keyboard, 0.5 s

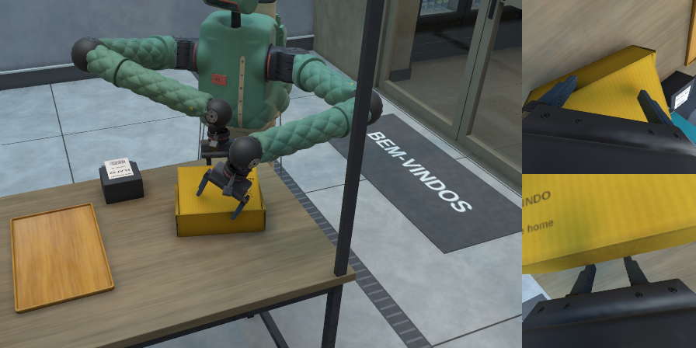R -109 956 1471, 2 98 -20, -99 0 -13, 50. L -105 934 1299, -39 91 16, -84 -42 35, 110. Base. Camera 1036, 1 54 84, 100 -2 0

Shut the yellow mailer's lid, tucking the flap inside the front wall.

R> d2 r14 s15
